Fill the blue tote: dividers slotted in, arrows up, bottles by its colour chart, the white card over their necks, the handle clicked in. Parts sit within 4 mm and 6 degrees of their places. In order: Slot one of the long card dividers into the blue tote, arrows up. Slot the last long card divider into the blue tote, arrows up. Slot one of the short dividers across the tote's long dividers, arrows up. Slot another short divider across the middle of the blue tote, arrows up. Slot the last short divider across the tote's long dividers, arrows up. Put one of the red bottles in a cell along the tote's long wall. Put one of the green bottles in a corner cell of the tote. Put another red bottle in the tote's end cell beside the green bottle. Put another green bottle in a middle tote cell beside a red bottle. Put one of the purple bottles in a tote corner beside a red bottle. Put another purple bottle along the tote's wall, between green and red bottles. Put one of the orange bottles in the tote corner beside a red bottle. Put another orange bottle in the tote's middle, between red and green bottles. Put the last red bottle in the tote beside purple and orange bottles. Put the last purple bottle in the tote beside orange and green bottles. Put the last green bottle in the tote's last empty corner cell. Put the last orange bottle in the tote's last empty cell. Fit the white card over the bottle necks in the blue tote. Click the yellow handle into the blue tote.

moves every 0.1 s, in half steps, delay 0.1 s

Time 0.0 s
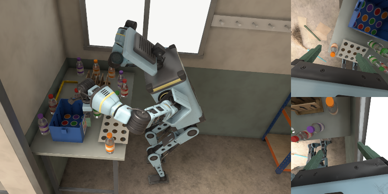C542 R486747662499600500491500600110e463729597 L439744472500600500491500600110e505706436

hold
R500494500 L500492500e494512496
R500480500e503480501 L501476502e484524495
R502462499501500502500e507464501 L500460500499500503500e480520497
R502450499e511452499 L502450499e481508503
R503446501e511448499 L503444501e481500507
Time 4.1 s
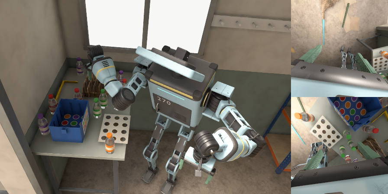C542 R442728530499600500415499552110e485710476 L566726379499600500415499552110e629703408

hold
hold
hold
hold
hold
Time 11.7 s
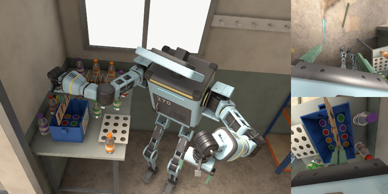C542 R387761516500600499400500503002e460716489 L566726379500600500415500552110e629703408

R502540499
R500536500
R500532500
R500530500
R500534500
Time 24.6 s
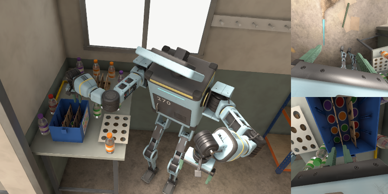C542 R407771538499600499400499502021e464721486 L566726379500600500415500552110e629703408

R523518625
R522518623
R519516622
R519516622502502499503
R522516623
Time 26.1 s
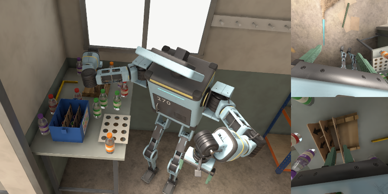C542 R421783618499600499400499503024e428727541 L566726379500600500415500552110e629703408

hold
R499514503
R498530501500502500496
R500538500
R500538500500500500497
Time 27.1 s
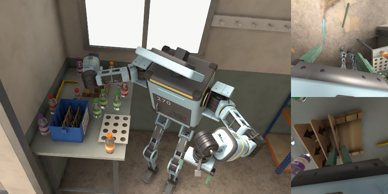C542 R421795618499600499400500504012e429731541 L566725379500600500415500552110e629703408

R500498500500500500496
hold
R500500500500500500497
hold
R499496498
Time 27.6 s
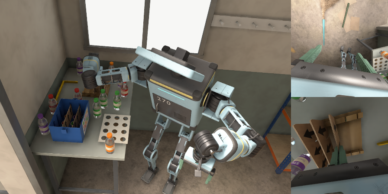C542 R421794618499600499400500504002e429731541 L566726379500600500415500552110e629703408

R499474498
R500446500
R503414501
R502394499e496474502
R498384496498498501500
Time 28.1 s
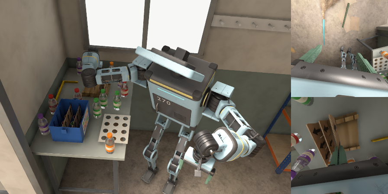C542 R421777618499600500400499504002e428726540 L566726379500600500415500552110e629703408

R495384487498492501500e499438494
R489396461500480500500e508412467
R482414433500466500500e519414441
R474446408500452500500e530440418
R468474393500444500500e538468407
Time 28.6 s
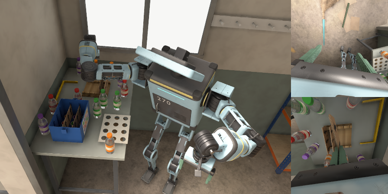C542 R417752604499600499402499479002e432707528 L566725379500600500415500552110e629703408

R467492387499440498500
R466500385499438498500
R466502385500440500500
R467500387500442500500
R466500385500440500500
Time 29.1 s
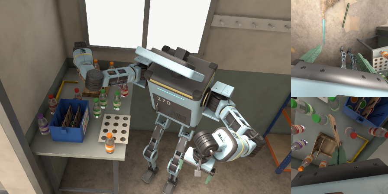C542 R408750573500600500430500429002e445706505 L566726379500600500415500552110e629703408

R466502385498440501500
R466500385498440501500
R467500387500440500500
R469502390500442500500
R470506401498448501500
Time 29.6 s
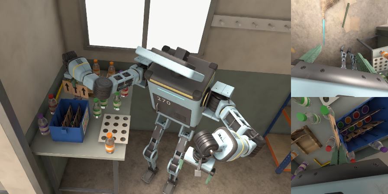C542 R399750541499600500480500402002e458707491 L566726379500600500415500552110e629703408

R479520432498464501500
R490532467500482500500
R496524488
hold
hold
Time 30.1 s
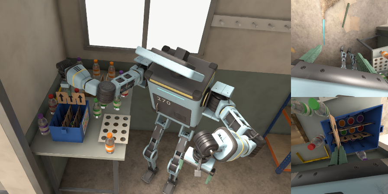C542 R395755531499600500498500400002e461710489 L566725379500600500415500552110e629703408

hold
hold
R498516501
R497534499
R497544499
R500544500
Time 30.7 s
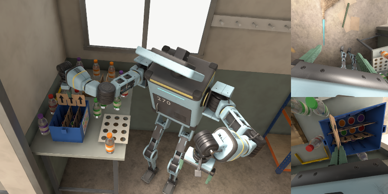C542 R395761531499600500498500400002e460713489 L566726379500600500415500552110e629703408

R500540500
R500536500
R500532500
R500532500
R501534502
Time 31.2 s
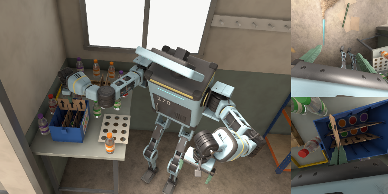C542 R395771531499600499498499400002e460719488 L566725379500600500415500552110e629703408

R502540499
R500546500
R500550500
R501554502
R500554500498500501500
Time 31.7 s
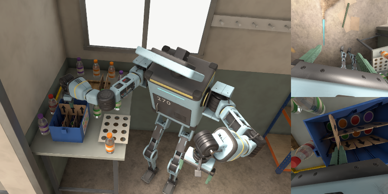C542 R395783531499600499498499400002e461724488 L566726379500600500415500552110e629703408

R500550500
R500544500
R500534500
R500522500
R500510500
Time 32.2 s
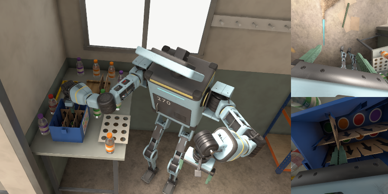C542 R395794530499600499498499400002e461731489 L566725379500600500415500552110e629703408

R500508500
hold
hold
R498502501
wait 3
R500500500
hold
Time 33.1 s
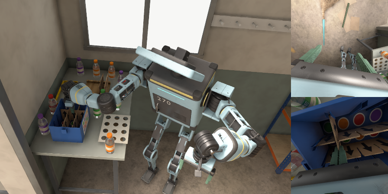C542 R395794530499600499498499400002e460731489 L566726379500600500415500552110e629703408

hold
hold
R500500500500500500516
hold
hold
hold
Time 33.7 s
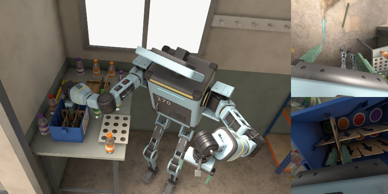C542 R395794530499600499498499400018e461731489 L566725379500600500415500552110e629703408

R500496500
R500476500
R501450502
R504420507500504500500
R508404521500512500500
